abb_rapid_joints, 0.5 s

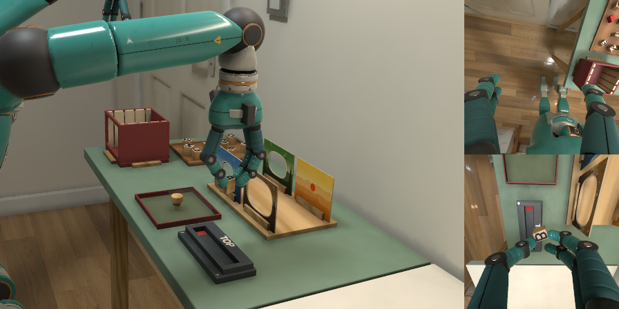R joints 113 120 -78 90 107 -96 0, 398 -582 930, 1 1 -100, 100 -3 1, 13, tips 0 -16 145, 12 17 147, -12 12 145. L joints 138 64 -63 91 -66 115 -24, 484 151 1071, 0 0 -100, 0 -100 0, 126, tips 0 75 145, 12 -74 147, -12 -74 147. Torso joints 330. Base. Camera -52 -1267 1254, 52 79 -33, 85 -53 6
T_ROB_R: MoveAbsJ [113.1,120.4,-77.9,90.3,107.2,-96.1,-0.3], vmax, fine, tool0;
T_ROB_R: g_MoveTo 13.5;
T_ROB_R: Set_thumb [0.0,-16.2,145.3];
T_ROB_R: Set_index [11.5,17.0,146.8];
T_ROB_R: Set_middle [-11.5,11.7,145.2];
T_ROB_L: MoveAbsJ [137.7,63.6,-63.2,91.1,-65.7,115.1,-23.6], vmax, fine, tool0;
T_ROB_L: g_MoveTo 126.1;
T_ROB_L: Set_thumb [0.0,75.1,145.4];
T_ROB_L: Set_index [11.5,-74.1,146.5];
T_ROB_L: Set_middle [-11.5,-74.1,146.5];
Set_torso [330.4];
Set_base [0.0,0.0,0.0];

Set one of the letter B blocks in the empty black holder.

T_ROB_R: MoveAbsJ [106.7,123.7,-86.0,80.3,109.5,-86.6,5.4], vmax, fine, tool0;
T_ROB_R: g_MoveTo 0.1;
T_ROB_R: Set_thumb [0.0,-11.4,143.5];
T_ROB_R: Set_index [11.5,11.0,145.0];
T_ROB_R: Set_middle [-11.5,11.4,145.1];
Set_base [-0.1,-0.1,0.0];
